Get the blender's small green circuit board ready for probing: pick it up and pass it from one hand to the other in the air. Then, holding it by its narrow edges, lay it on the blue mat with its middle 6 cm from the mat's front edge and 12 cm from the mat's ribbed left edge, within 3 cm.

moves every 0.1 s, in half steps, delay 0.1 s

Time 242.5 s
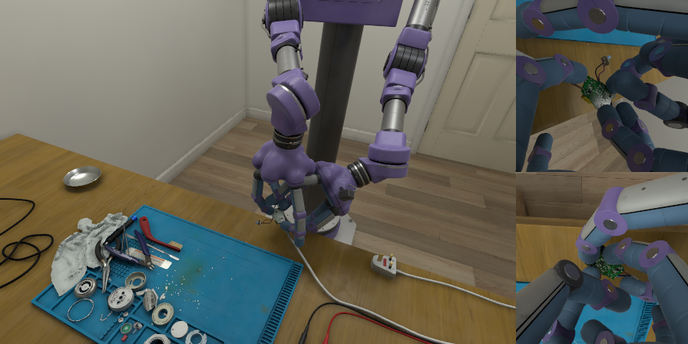C536 R513623380495600501538503408065t500526643i517498679m500610679r482501679 L516624377413548486458415469154t500564679i535500679m500390679r463500680

Li508500500r493500499
hold
hold
hold
L508502506
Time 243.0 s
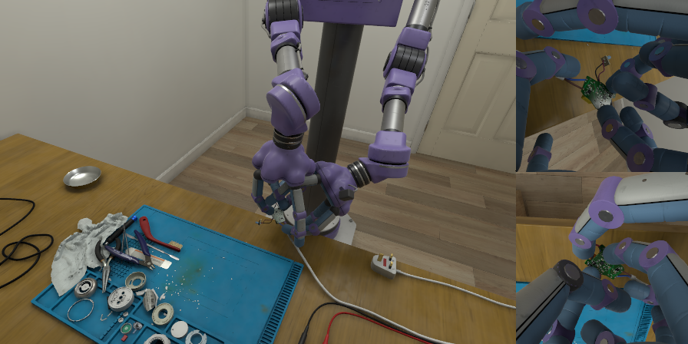C536 R513623380495600501538503408065t500526643i517498679m500610679r482501679 L516624377413548486458415469154t500564679i544500679m500390679r455500679

L517504512
L525500512
L528496512
L531492512
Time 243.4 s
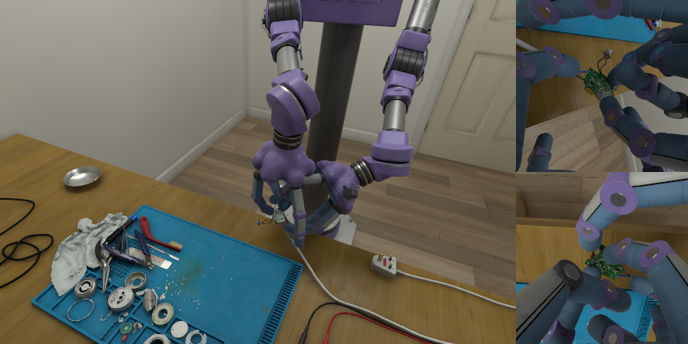C536 R513623380495600501538503408065t500526643i517498679m500610679r482501679 L519624379413548486458415469154t500564679i544500679m500390679r455500679

L532490514
L538490514
L546492514
L552494514
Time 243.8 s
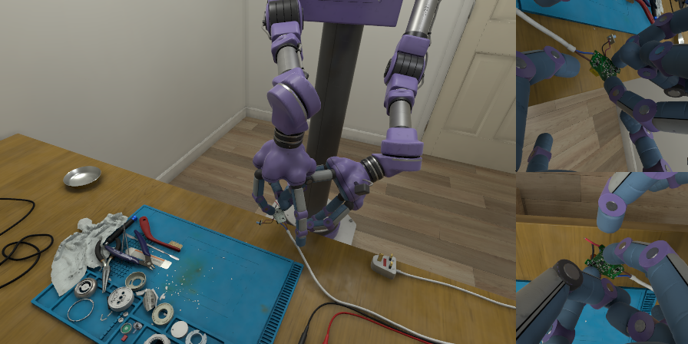C536 R513622380495600500539502408065t500525644i517498679m500610679r482501679 L526623382414549486457416467154t500564679i544500679m500390679r455500679

L551498513
L541504511
L528502506
L513502505
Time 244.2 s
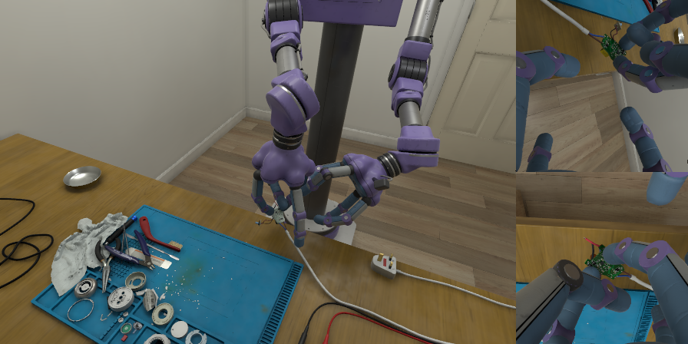C536 R513623380495600501538503408065t500526644i517498679m500610679r482501679 L536623384414548485458415469155t500565679i544500679m500390679r455500679

hold
L500502500
hold
R499500499 L503500500
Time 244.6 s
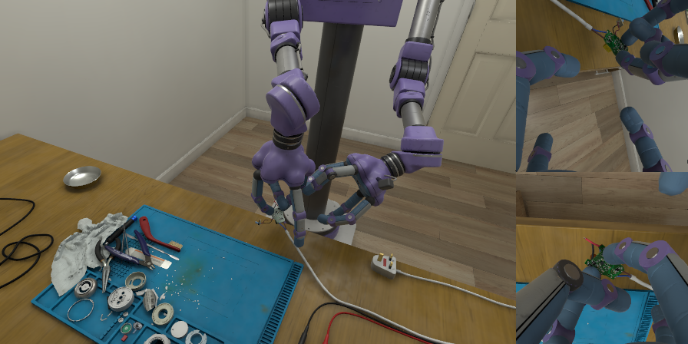C536 R513623380495600501538503408065t500526644i517498679m500610679r482501679 L538623385413548486458415469155t500565679i544500679m500390679r455500679

R496500496497502500500 L507498499
R490500493493502498500 L513496499
R488500490490504496500 L516494502
R482500487489504494500 L516494502
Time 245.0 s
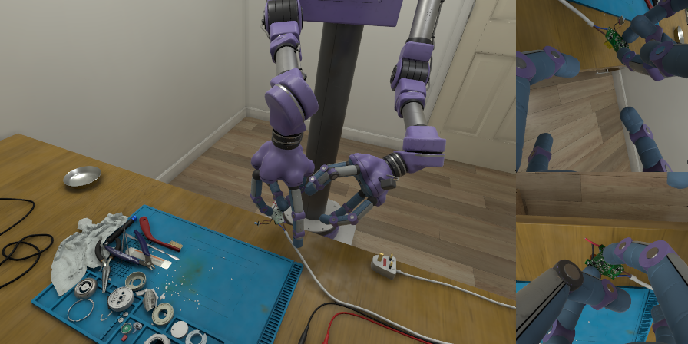C536 R512623379496600499538501407065t500526644i517498679m500610679r482501679 L539623385413548486458415469155t500565679i544500679m500390679r455500679

R479500481485506493500 L521494502
R478502480482506492500 L527492502500498500500
R475500480482506492500 L530490502
R472500477482506492500 L528488504500498503500
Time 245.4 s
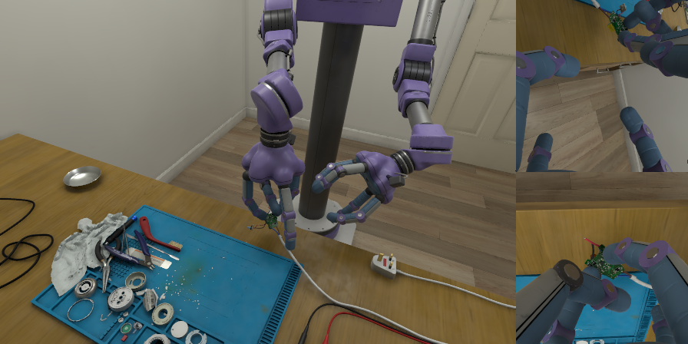C536 R508623375500599489534489406065t500526644i517498679m500610679r482501679 L544621385414548485458415468155t500565679i544500679m500390679r455500679

R474502475480508491500 L532488505
R475502474479508492500 L538486508
R477506473479506492500 L538482508
R480506467480506491500 L538484511
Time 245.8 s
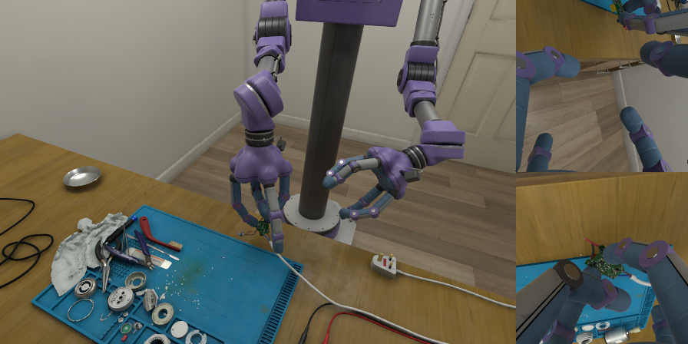C536 R502623370505597475528475407065t500526644i517498679m500610679r482501679 L551618386413547484460414468155t500565679i544500679m500390679r455500679

R480506464482508492500 L536482512
R481506463482508492500 L532482514
R487508466483506494500 L532484514
R488508470485504495500 L532482514
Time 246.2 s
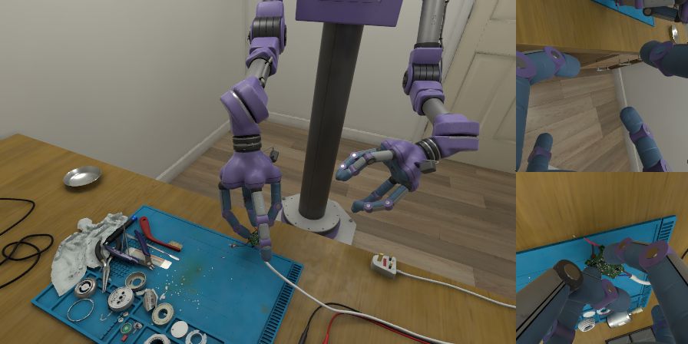C536 R498624361510591461520460411065t500526644i517498679m500610679r482501679 L559614389413547484459414468155t500565679i544500679m500390679r455500679

R492510477487504495500 L528484515500502500500
R493512484490502496500 L519486515
R496514490494502497500 L517488512500502500500
R499514496 L517488512500502500500
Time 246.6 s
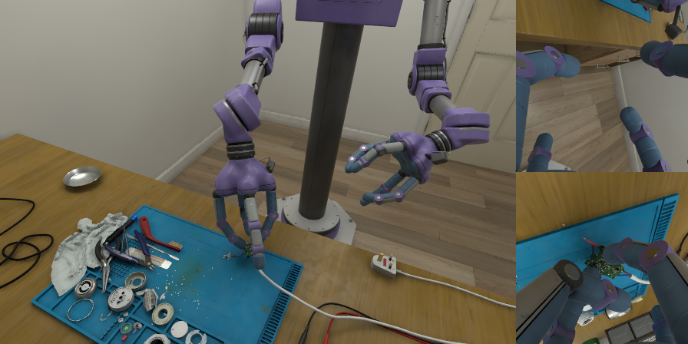C536 R496626357512588454517453414065t500526644i517498679m500610679r482501679 L564611392413547484459414469155t500565679i544500679m500390679r455500679

R500514497 L515490510
R499512499499500501500 L513492507
R500512500 L510494507501502499500
R501514501 L507494507
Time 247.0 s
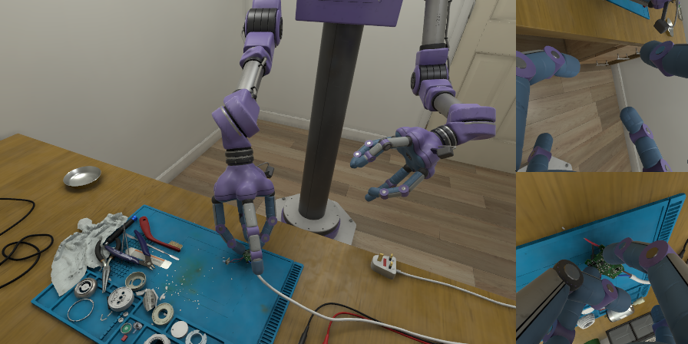C536 R496629356511587453517452414065t500526644i517498679m500610679r482501679 L568609394413547485459414469155t500565679i544500679m500390679r455500679

L504496504
R500502500
hold
hold
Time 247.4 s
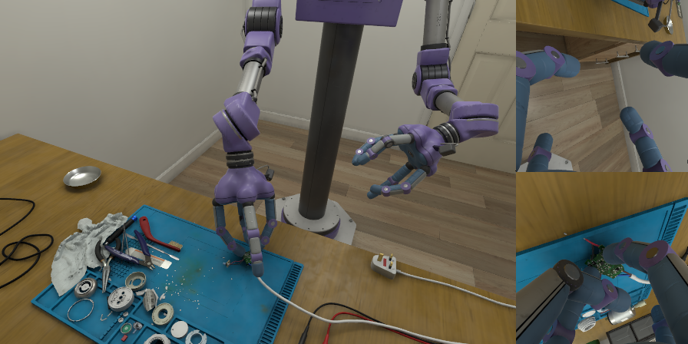C536 R496631356511587453517451414065t500526644i517498679m500610679r482501679 L569608395413548486458415469155t500565679i544500679m500390679r455500679

hold
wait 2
R500502500501502499500
hold
R500502500
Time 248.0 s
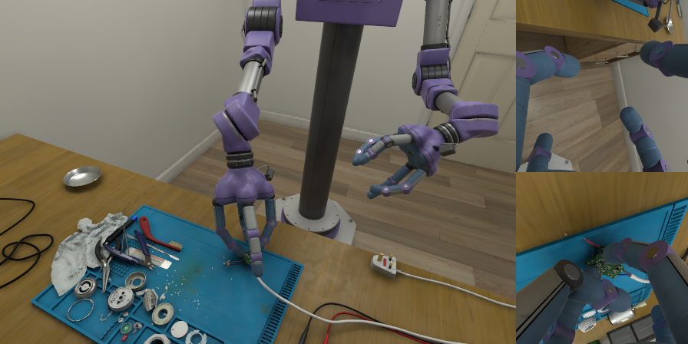C536 R496631356511588453516452414065t500526644i517498679m500610679r482501679 L569608395413548486458415469155t500565679i544500679m500390679r455500679

R501504501503500500500
R501504501503502500500
hold
hold
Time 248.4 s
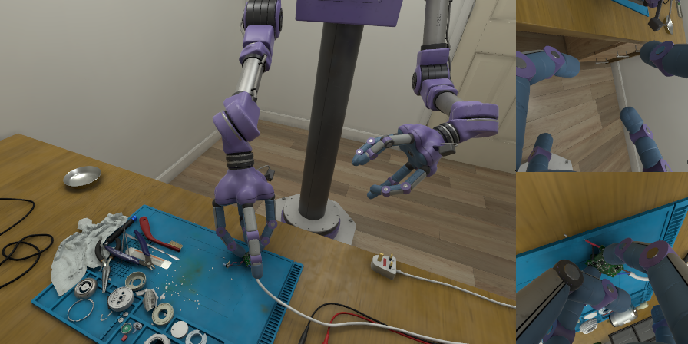C536 R496631356511588454515453413065t500526644i517499679m500610679r482501679 L569608395413548486458415469155t500565679i544500679m500390679r455500679

hold
hold
Ri508500500r492500500
hold
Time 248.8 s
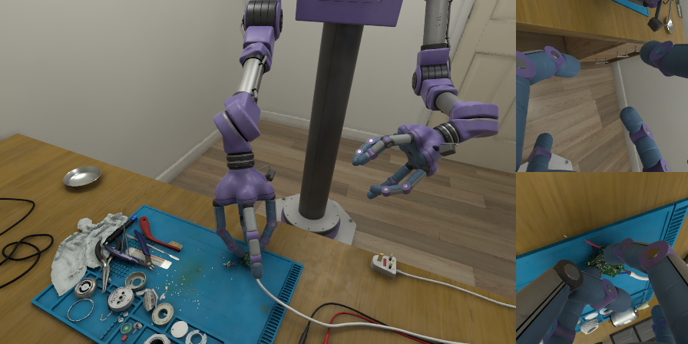C536 R496631356511588454515453413065t500526644i517499679m500610679r482502679 L569608395413548486458415469155t500565679i544500679m500390679r455500679

hold
Ri508500500r492499500
Ri509501500r492499500
Rr494499500
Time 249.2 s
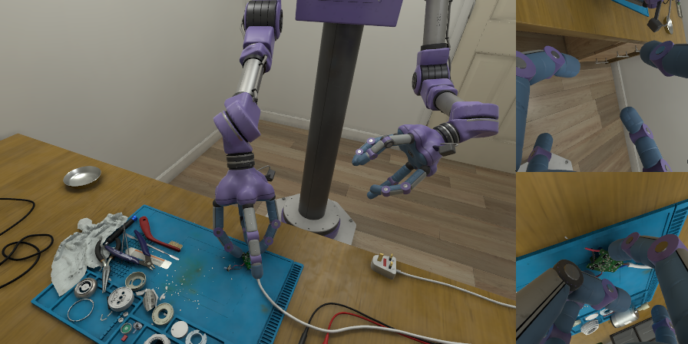C536 R496632356511588454515453413065t500526644i525499679m500610679r474502679 L569608395413548486458415469155t500565679i544500679m500390679r455500679

hold
Rr499499500
hold
hold
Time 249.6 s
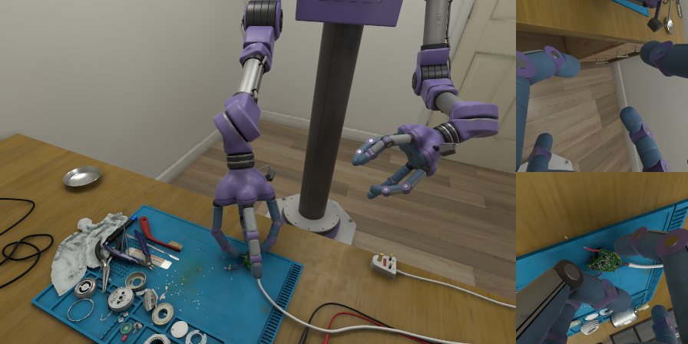C536 R496632356511588454515453413065t500526644i532500679m500610679r468501679 L569608395413548486458415469155t500565679i544500679m500390679r455500679

hold
R500490500
R499476501
R494466508
